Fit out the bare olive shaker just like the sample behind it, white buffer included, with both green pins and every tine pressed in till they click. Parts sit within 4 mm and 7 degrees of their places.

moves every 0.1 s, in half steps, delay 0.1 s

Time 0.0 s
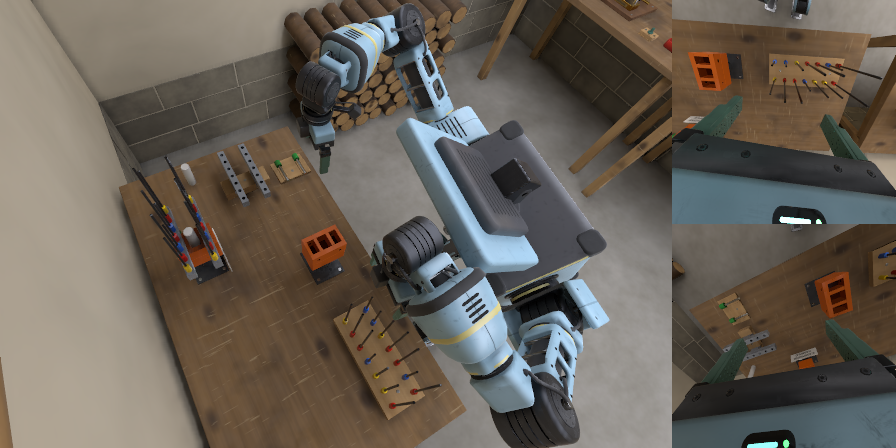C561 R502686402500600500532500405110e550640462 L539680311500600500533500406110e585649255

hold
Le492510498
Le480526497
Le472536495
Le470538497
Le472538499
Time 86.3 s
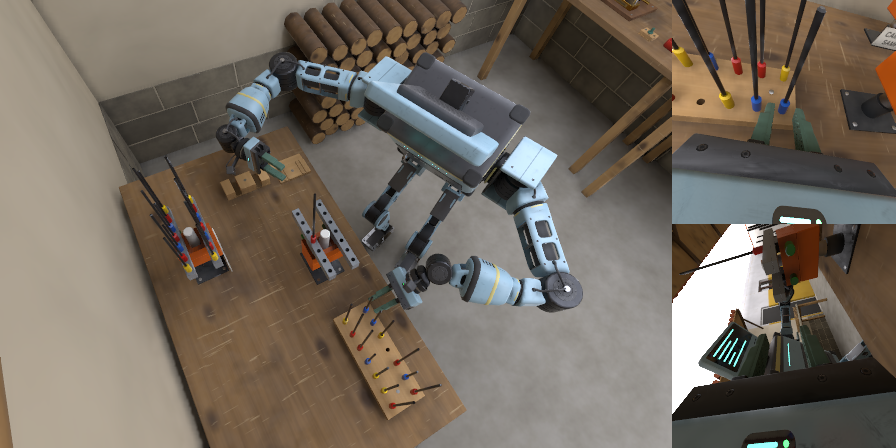C561 R477731419581499441501600500044e473720514 L546762325424557468461500592027e662726326

L486512495
L473522489
L467526487
L471522487
L484514493
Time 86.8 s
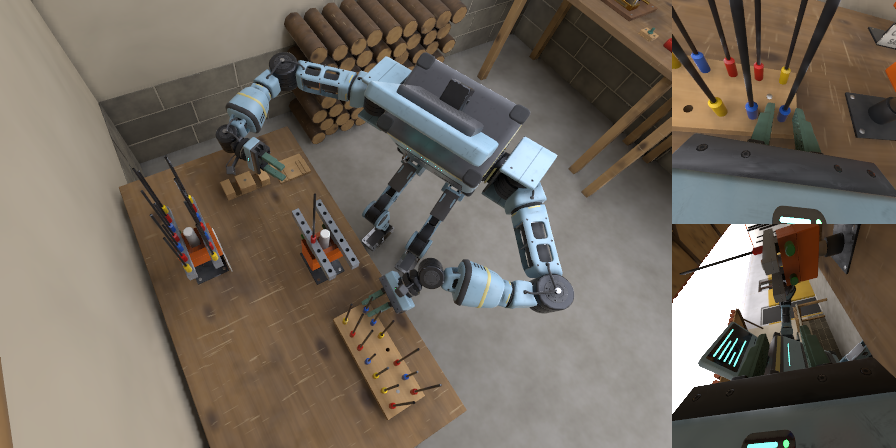C561 R477731419581499441501600500044e473720514 L540767322424557468461500592027e657729325

hold
hold
L502500500500498500473
hold
L500500500500500500500
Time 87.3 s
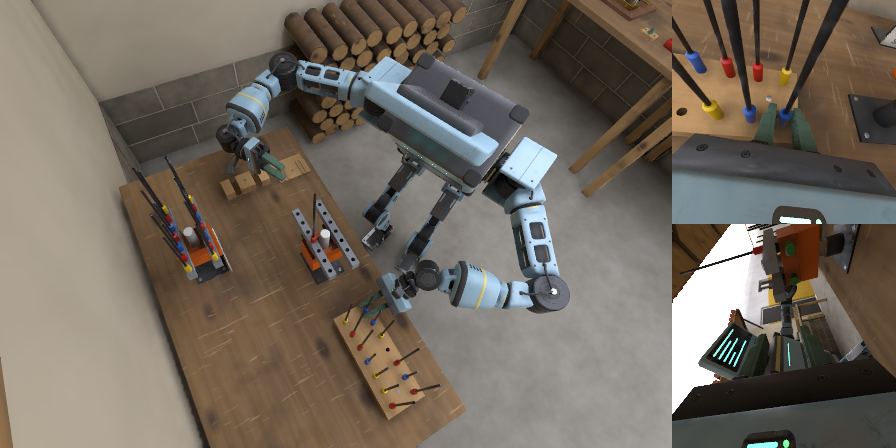C561 R477731419581499441501600500044e473720514 L539767322424557467460500592014e656730326

hold
L500496498
L500476500e502478496
L500454500
L498438502
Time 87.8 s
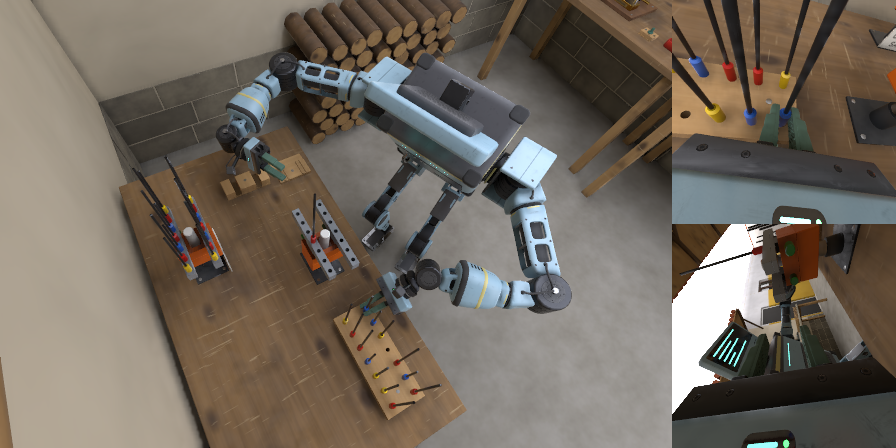C561 R477731419581499441501600500044e473720514 L539764322424556467460500592014e656728325

L496426506
L491412516500504500500e492452496
L487402525e486446497
L483396529500504498500e478444499
L483396531500506498500e478446501
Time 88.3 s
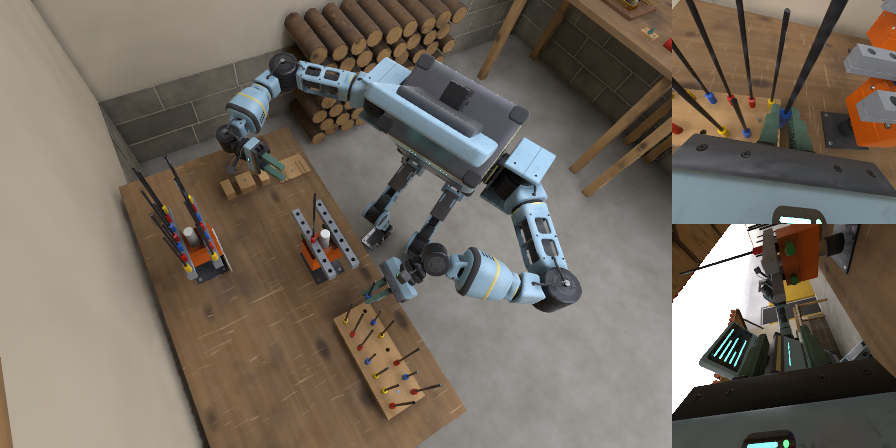C561 R477731419581499441501600500044e473720514 L537741326424557469462500592014e654717324

L481396533500506500500e470442505
L476402537500504500500e464444506
Re500500500 L462416552500504500500e448450508
L449440566500504500500e431458513
L437462577500504500500e417466518
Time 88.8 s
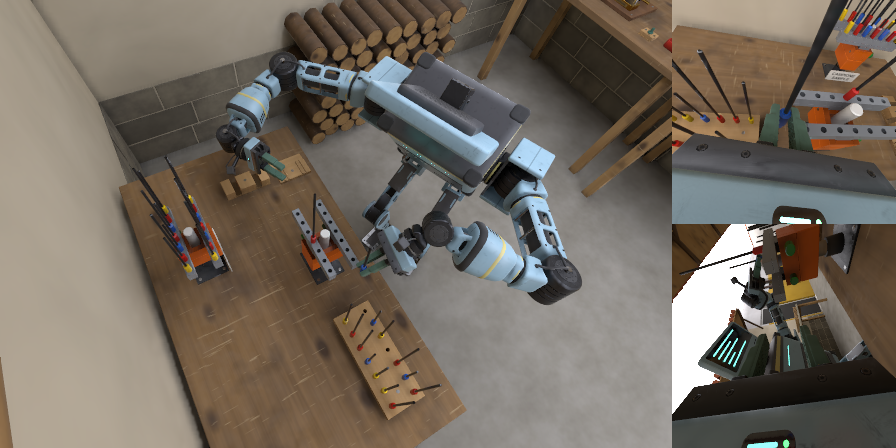C561 R477731419581499441501600500044e473720514 L528715339423557473467500594014e641700327

L434478581500504500500e411476522
L432486585e411474528
L430492583500502500500
L430492581500504500500
L429496571
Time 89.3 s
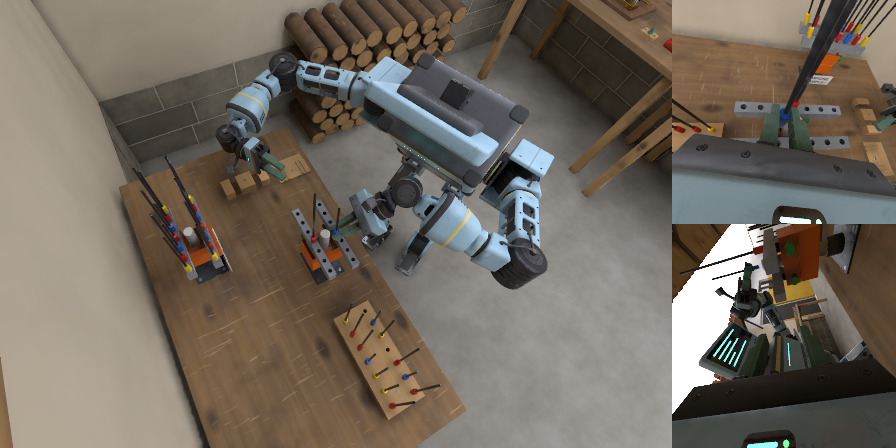C561 R477731419581499441501600499044e473720514 L512711359422558475469500595014e621694333

L428504539500502502500
L430516507
L452532490e471516513
L476540491
L494526494
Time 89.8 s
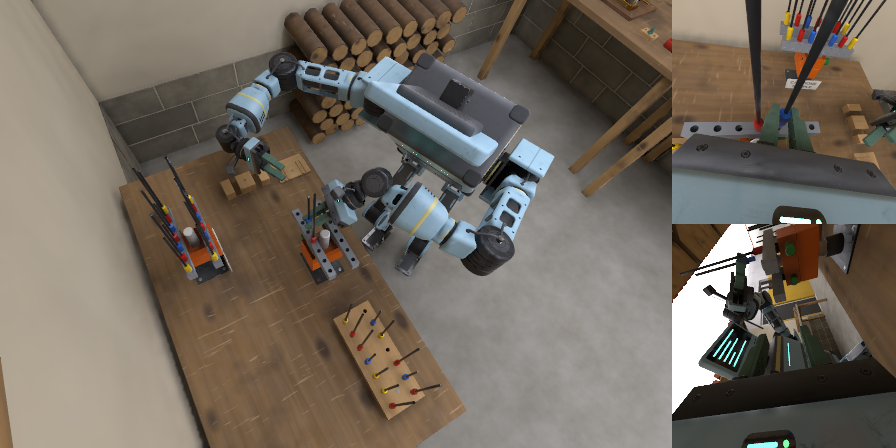C561 R477731419581499441501600500044e473720514 L495716366422557476470500595014e605695341

L500510498
hold
hold
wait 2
L500506502
L502512502
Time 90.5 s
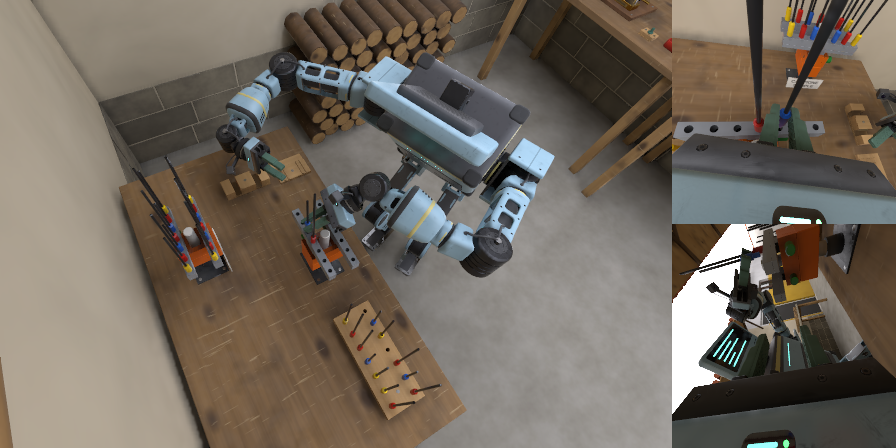C561 R477731419581499441501600500044e473720514 L495718365421557476470500596014e604697341

L502518502
L500520500
L500524502
L500528502
L498530502498500498500
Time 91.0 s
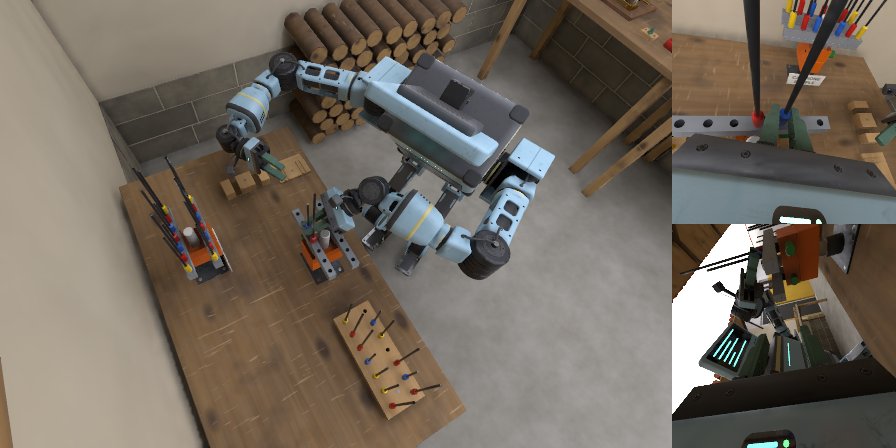C561 R477731419581499441501600500044e473720514 L495723366422557476470500596014e604700340

L498528502496500498500
L498528502498500496500
L498524500
L498514498504500496500
L500502498506500498500
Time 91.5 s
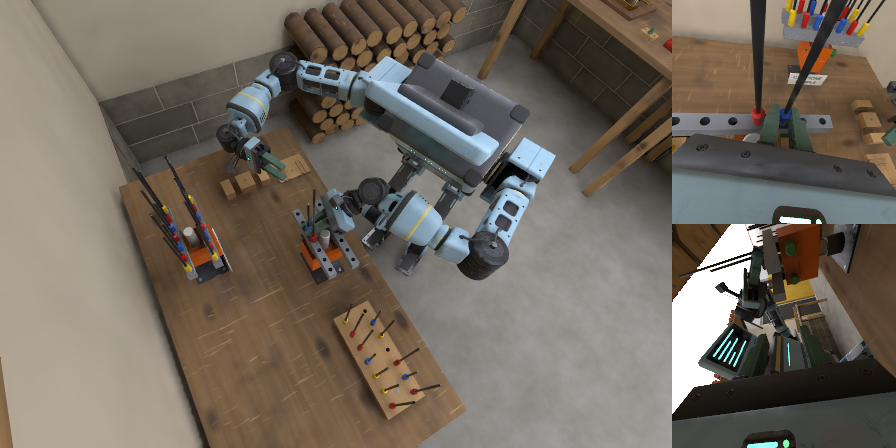C561 R477731419581499441501600499044e473720514 L495725366421556474470502595014e604701340

L500498498506500498500
hold
hold
hold
L500500500500500500510
hold
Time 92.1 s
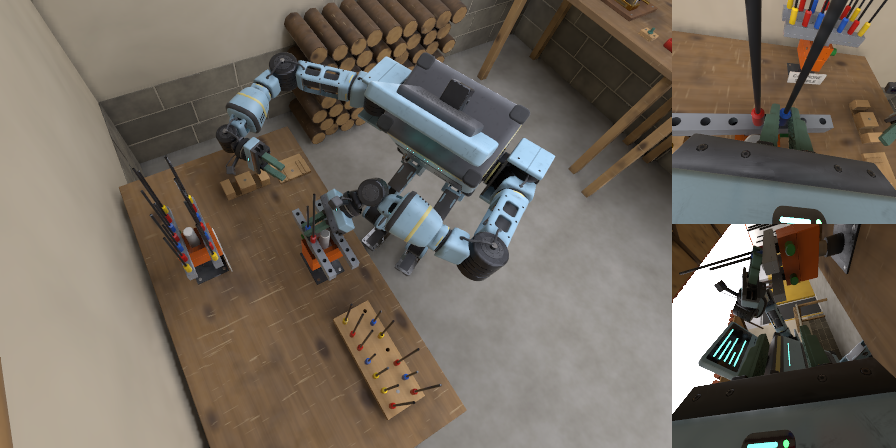C561 R477731419581499441501600500044e473720514 L495725366422557476470500595014e604701340

hold
hold
L502496500
L518486505e514484495
L539472512e524476491
L557462513e533474486
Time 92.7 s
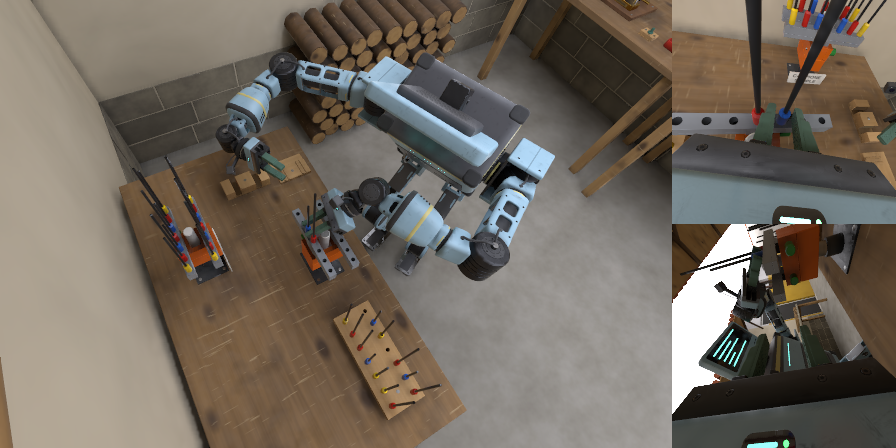C561 R477731419581499441501600500044e473720514 L497724366422557476470500595024e605700339

L564462507e543476482
L575476485e565484471
L582494460500498500503e582500462
L587504442e594510462
L587512436500498498500e599518466
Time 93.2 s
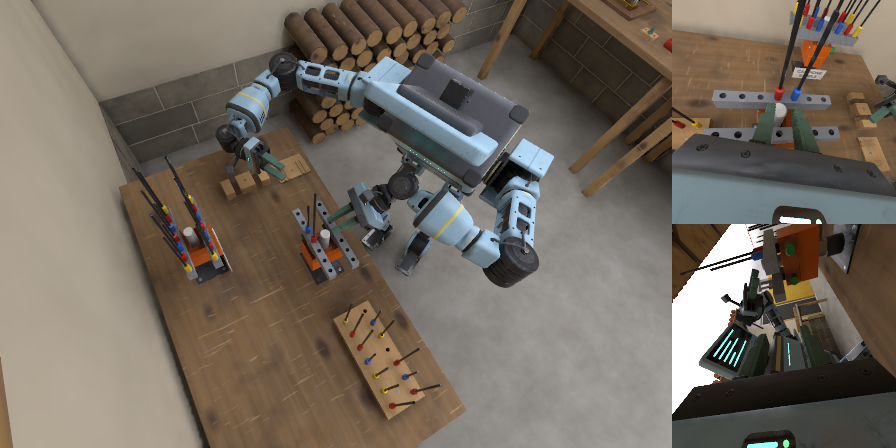C561 R477731419581499441501600499044e473720514 L517716363421557475469500595027e625696331

L587514432500496498500e605518471
L587514432
L583520430500498500500
L577528426500496500500
L567536423e598532500
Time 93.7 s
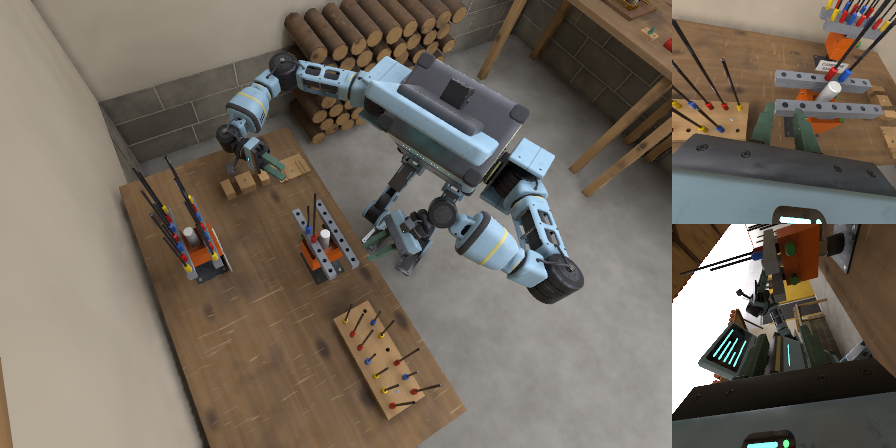C561 R477731419581499441501600500044e473719514 L538720346422557473467500595027e648702326

L559546421500496500500e592532506
L552554420e579534510
L546558418500498500500
L544558418500496500500
L544560418
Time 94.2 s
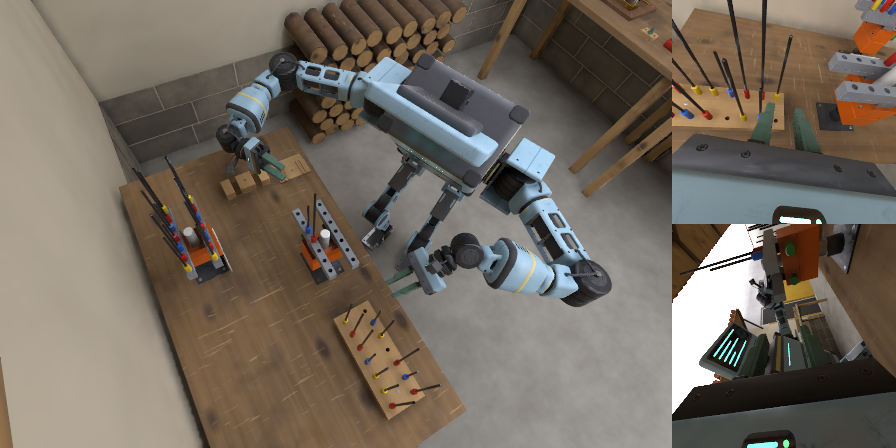C561 R477731419581499441501600500044e473720514 L555734323423557471465500593027e674713328

L544560418500496500500
L544560418e543516516
L542560418500498500500e535512514
L540556418500496500500e525512511
L531558427
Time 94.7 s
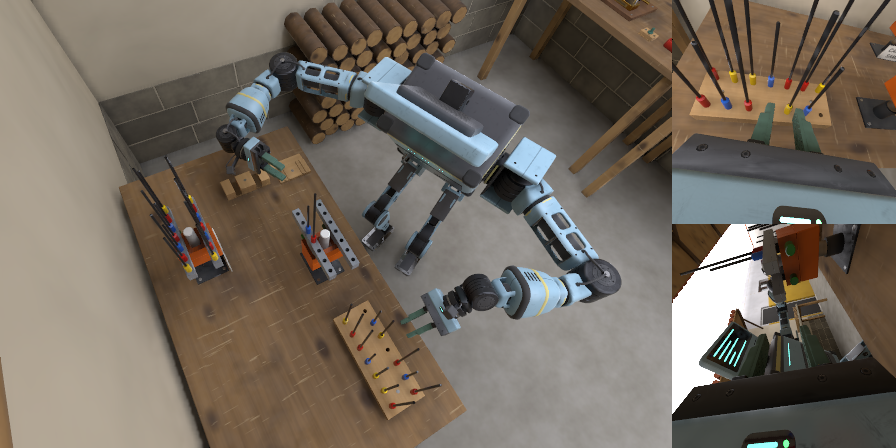C561 R477731419581499441501600499044e473720514 L566750300424557469462500592027e685718332

L515556437
L492546456498498500500
L477534477
L480518491
hold
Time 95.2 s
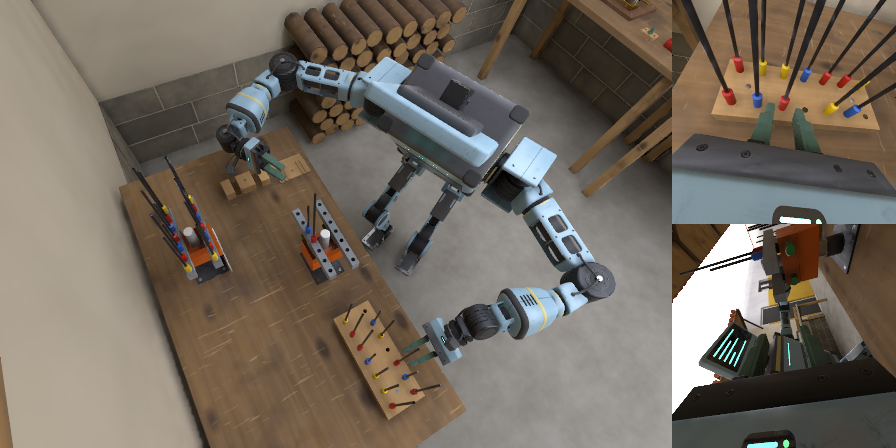C561 R477731419581499441501600500044e473720514 L567762288424557467460500592027e681721330

hold
hold
L486510495
L473518489
L467522487
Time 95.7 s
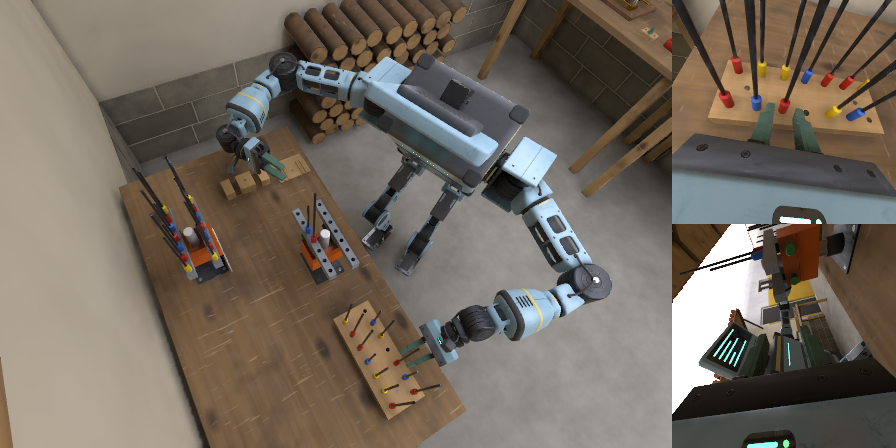C561 R477731419581499441501600499044e473720514 L565763287424556467460500592027e679722330

L471518487
L484512493
hold
L500500500
L500498500500500500474
